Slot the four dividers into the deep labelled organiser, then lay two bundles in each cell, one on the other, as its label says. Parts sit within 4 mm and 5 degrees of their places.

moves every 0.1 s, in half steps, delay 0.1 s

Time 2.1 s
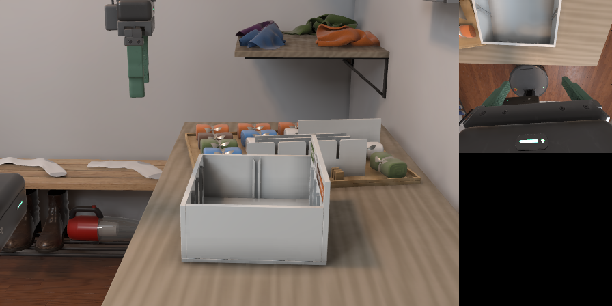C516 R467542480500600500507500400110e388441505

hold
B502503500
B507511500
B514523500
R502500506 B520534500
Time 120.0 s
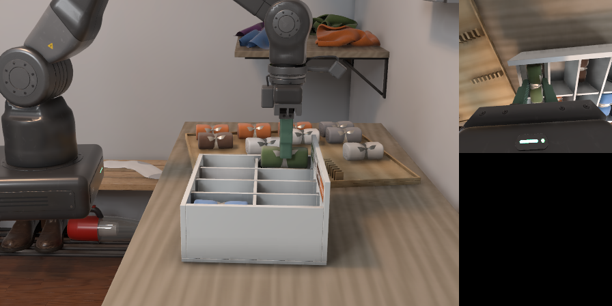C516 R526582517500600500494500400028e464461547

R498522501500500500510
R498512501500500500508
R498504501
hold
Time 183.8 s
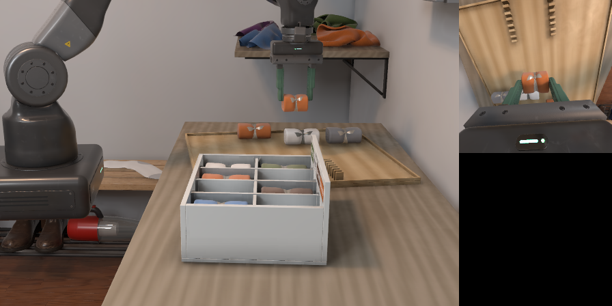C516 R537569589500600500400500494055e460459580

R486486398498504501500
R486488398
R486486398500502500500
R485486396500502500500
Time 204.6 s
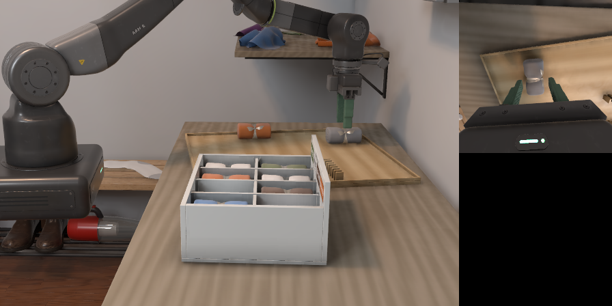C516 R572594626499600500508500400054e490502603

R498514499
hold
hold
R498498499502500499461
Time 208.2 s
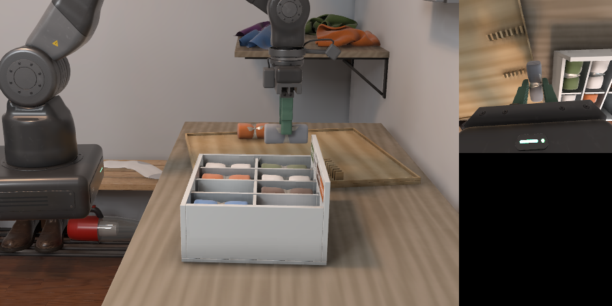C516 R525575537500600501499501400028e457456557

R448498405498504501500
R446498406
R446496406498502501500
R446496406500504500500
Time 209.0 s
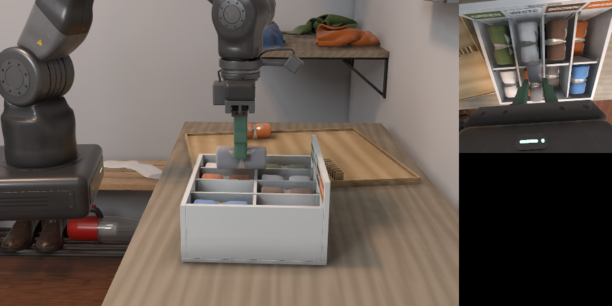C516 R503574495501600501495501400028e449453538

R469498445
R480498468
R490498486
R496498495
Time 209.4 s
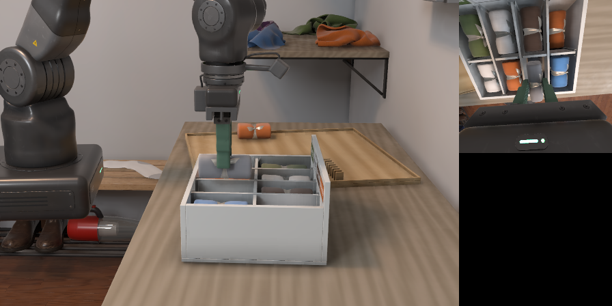C516 R498574486500600500494500400028e447454534

hold
hold
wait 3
R497500505
R498500507
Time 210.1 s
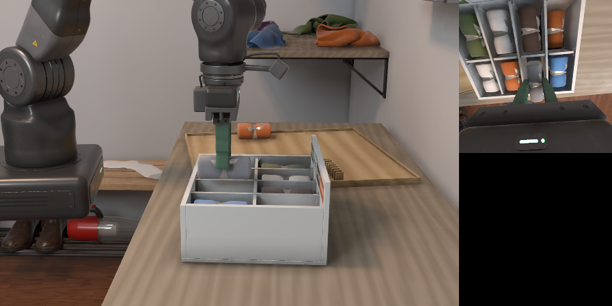C516 R498574486500600500494500400028e447454534

hold
hold
hold
R498514501
R498530501
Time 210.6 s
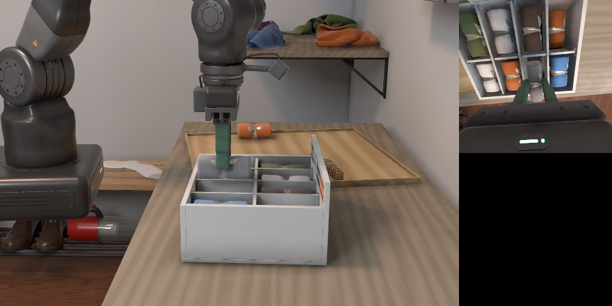C516 R498576487500600500494500400028e448454534

R498538501
R496538501
R496530501
R499520502500500500510
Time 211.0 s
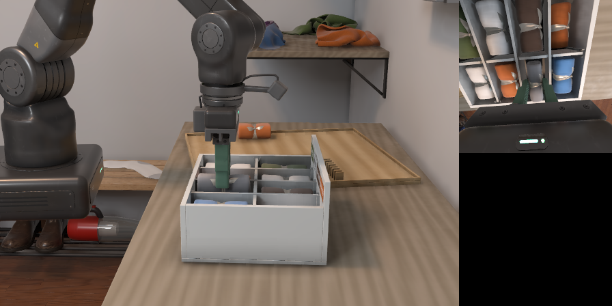C516 R498584486500600500494500400028e452457531

R499510502500500500508
hold
hold
hold
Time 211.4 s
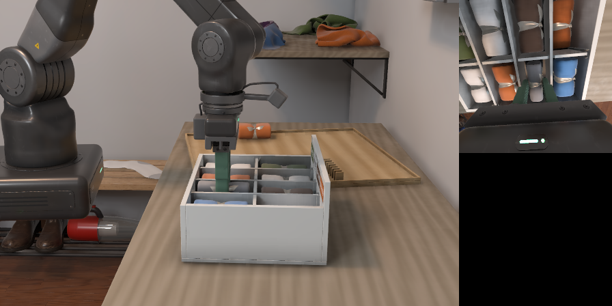C516 R498585486500600500494500400036e453458531

R499500502
hold
hold
hold
R499470502
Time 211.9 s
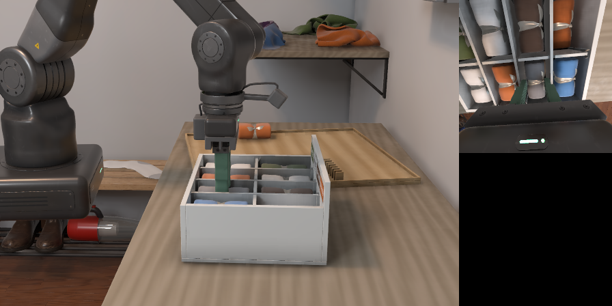C516 R498585487500600500494500400036e454458531

R500444508500500500518
R503442539
R507458571500498500500
R510480595
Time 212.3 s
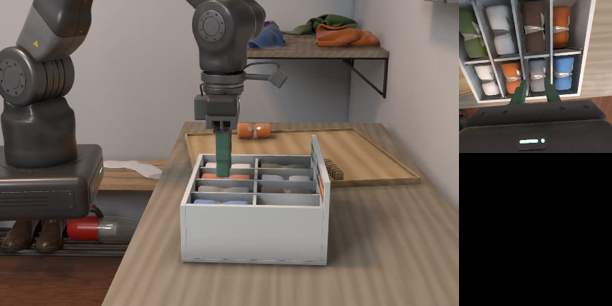C516 R499576492500600500494500400043e447453538

R511500603500496500500
R511510605
R514510607502498499500
R514510607502496499500
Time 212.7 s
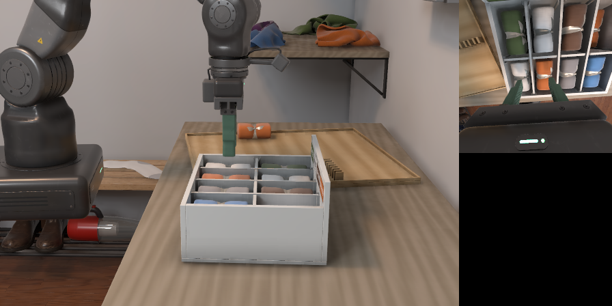C516 R501576515500600499496499400054e446450549

R511512605
R511512605500498500500
R514510607500496500500
R514510607502496499500
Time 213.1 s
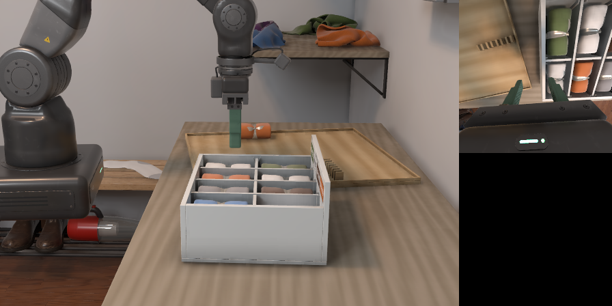C516 R504578538500600499499499400054e446450559

R513510605
R513510605502498499500
R514510607502496499500
R514510607502496499500
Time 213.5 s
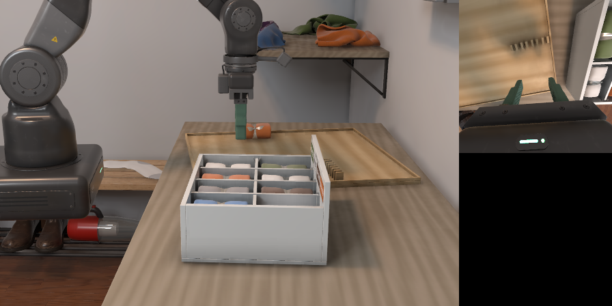C516 R507581561500600499501499400054e448451569

R513512605502496499500
R513512605
R514510607500498500500
R513510605500496500500
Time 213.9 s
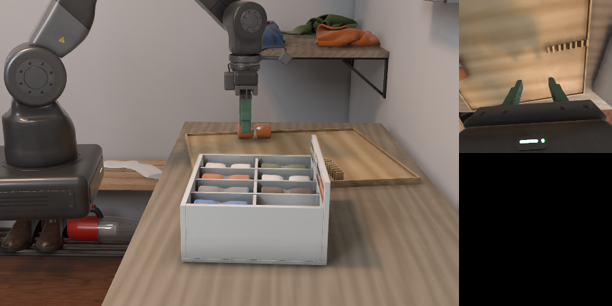C516 R510583585500600499503499400054e451454581

R513510605502496499500
R513510605
R513510605502498499500
R513510605502496499500
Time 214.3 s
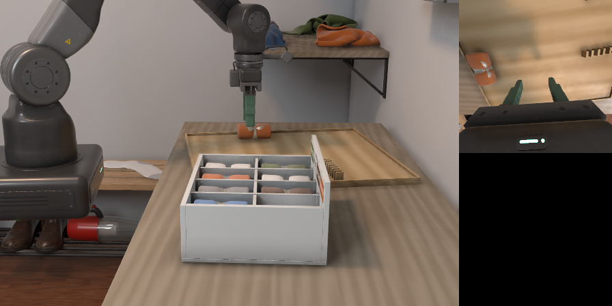C516 R513586608500600499505499400054e453459593

R513510603502496499500
R510510593
R511508583502498499500
R507504558
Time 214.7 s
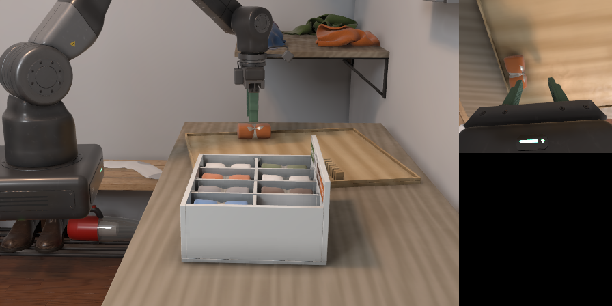C516 R515588630500600499508499400054e455465604

R502502535502498499500
R501498516
R499498504
hold
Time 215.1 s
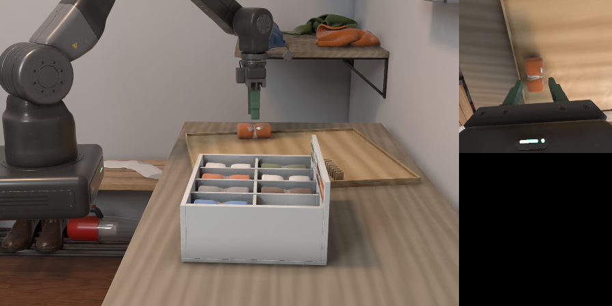C516 R516589638500600500509500400054e456467606

hold
R499498498
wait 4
R498498494
hold
hold
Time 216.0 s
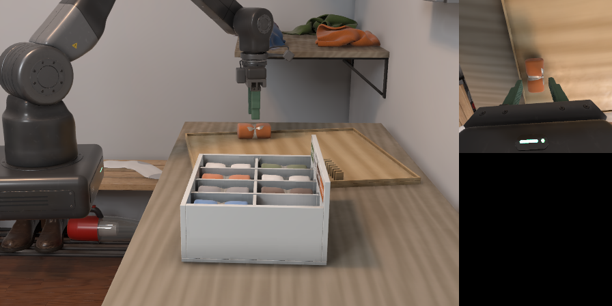C516 R516589637500600500509500400054e456467606

hold
R499518498500502500500
R499538496500504500500
R499540496
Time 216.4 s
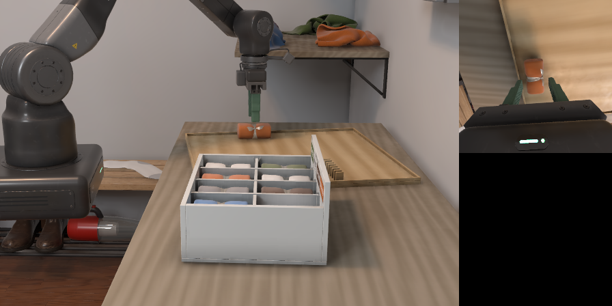C516 R517593637500600500507500400054e458469608

R498528499
R498514499
hold
hold
